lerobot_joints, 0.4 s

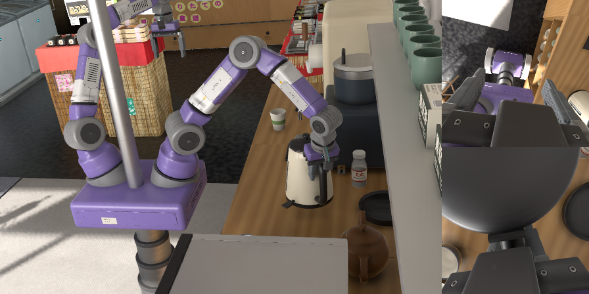R joints 61 19 -45 102 37 63 -148, 38 -580 180, 28 15 -95, 41 -91 -2, 28. L joints -37 33 1 61 -16 99 37, 429 -25 470, 0 0 -100, 0 -100 0, 94. Torso joints 258. Camera -1385 -672 1019, 86 24 -45, 21 -97 -12
{"right_j1.pos": 61.5, "right_j2.pos": 18.9, "right_j3.pos": -45.1, "right_j4.pos": 102.0, "right_j5.pos": 36.7, "right_j6.pos": 62.6, "right_j7.pos": -148.2, "right_grip.pos": 30, "left_j1.pos": -37.3, "left_j2.pos": 32.9, "left_j3.pos": 0.8, "left_j4.pos": 60.8, "left_j5.pos": -16.3, "left_j6.pos": 98.6, "left_j7.pos": 37.2, "left_grip.pos": 100, "t1.pos": 257.6}

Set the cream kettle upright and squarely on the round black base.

{"right_j1.pos": 64.7, "right_j2.pos": 22.4, "right_j3.pos": -46.1, "right_j4.pos": 96.2, "right_j5.pos": 43.9, "right_j6.pos": 65.3, "right_j7.pos": -136.0, "right_grip.pos": 0, "left_j1.pos": -37.2, "left_j2.pos": 32.6, "left_j3.pos": 0.8, "left_j4.pos": 61.2, "left_j5.pos": -16.3, "left_j6.pos": 98.4, "left_j7.pos": 37.2, "left_grip.pos": 100, "t1.pos": 257.9}
